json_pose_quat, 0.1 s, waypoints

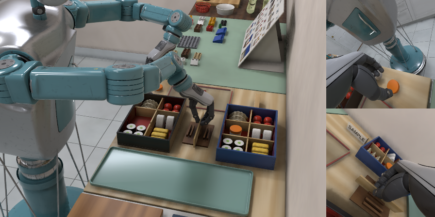R 602 -27 846, 0 0 -100, 97 -22 0, 1, tips 15 37 124, 21 53 125, 4 54 125. L 436 239 866, -1 0 -100, 72 70 -1, 48, tips 15 -15 125, 21 -79 126, 4 -78 125. Base. Camera 550 -1079 1590, -6 83 -55, 100 6 -1
{"right": {"position": [0.602, -0.027, 0.846], "rotation": [0.002, 0.782, 0.623, 0.000], "gripper": 0.001, "thumb": [0.015, 0.037, 0.124], "index": [0.021, 0.053, 0.125], "middle": [0.004, 0.054, 0.125]}, "left": {"position": [0.436, 0.239, 0.866], "rotation": [0.002, -0.390, -0.921, 0.002], "gripper": 0.048, "thumb": [0.015, -0.015, 0.125], "index": [0.021, -0.079, 0.126], "middle": [0.004, -0.078, 0.125]}, "base": [0.000, 0.000, 0.000]}

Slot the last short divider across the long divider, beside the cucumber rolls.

{"right": {"rotation": [-0.001, 0.781, 0.624, 0.001], "gripper": 0.000, "thumb": [0.016, 0.046, 0.121], "index": [0.020, 0.048, 0.123], "middle": [0.004, 0.052, 0.124]}}
